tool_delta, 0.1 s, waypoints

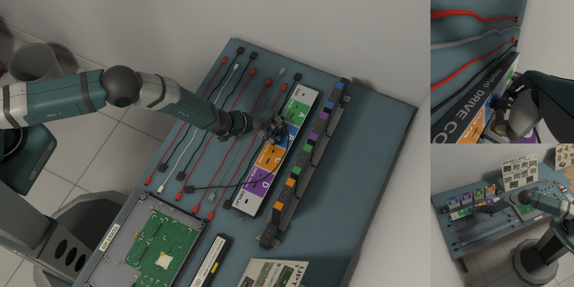R 114 1383 707, 72 55 -43, 48 6 88, 9, tips 16 30 107, 18 62 108, 6 45 62. Base. Camera 1431, -7 89 45, 100 7 0

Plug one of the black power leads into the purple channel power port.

R503501500498490498491t504516492i504483490m500500500 B500500500
